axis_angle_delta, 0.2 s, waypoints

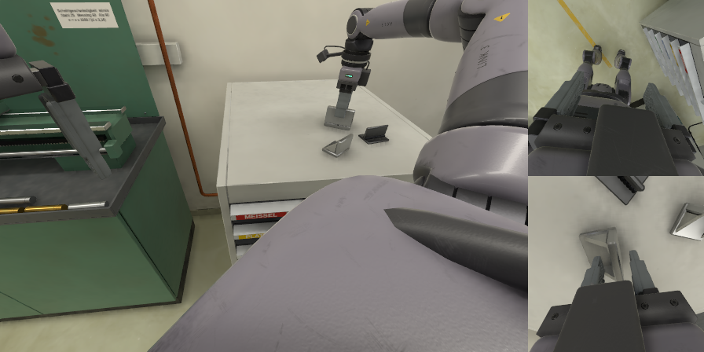R 325 -686 1059, 2 0 -100, -24 97 -1, 41. L 340 -37 1202, 0 0 -100, 0 -100 0, 94. Camera 112 -66 1324, 48 -59 -65, -77 -64 0

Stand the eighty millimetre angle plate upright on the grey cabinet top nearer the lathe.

right position: 0.1 0.1 -0.3; rotation: -0.44 0.50 0.74 0.7; gripper: 0.1
left position: 0.0 0.0 0.0
